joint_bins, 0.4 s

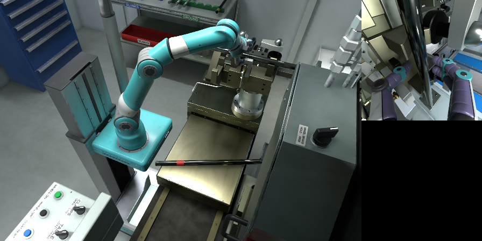R joints -26 18 56 7 87 -79, 442 312 354, 23 68 -70, 10 70 71, 33, tips 0 -25 122, 10 23 123, -10 23 123. Torso joints 532. Camera 565 -558 949, -27 59 -76, 91 41 -1

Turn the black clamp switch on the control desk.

142 95 160 117 131 132 81 128 128 128 128 128 128 128 128 128 128
